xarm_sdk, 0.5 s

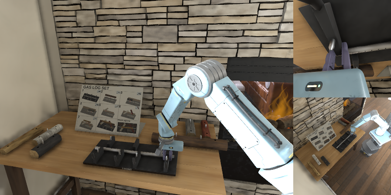R 554 -182 35, 0 1 -100, 93 36 0, 16. Base. Camera 189 520 615, 52 -78 -33, -84 -55 -2
arm.set_servo_cartesian([553.5, -181.5, 35.2, 179.9, -0.7, 110.9])
arm.set_gripper_position(188)
base.move(0.0, 0.0, 0.0)

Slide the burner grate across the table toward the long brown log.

arm.set_servo_cartesian([518.3, -199.3, 44.4, 180.0, -0.4, 108.5])
arm.set_gripper_position(0)
base.move(-0.1, 0.0, 0.0)
